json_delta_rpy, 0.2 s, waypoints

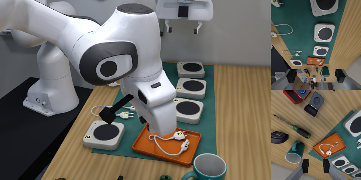R 530 86 191, 5 7 -100, -76 65 0, 29. L 487 567 242, 5 -29 -96, 99 16 0, 80. Camera 734 -453 648, -33 78 -53, 93 38 -3

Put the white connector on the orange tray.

{"done": true}
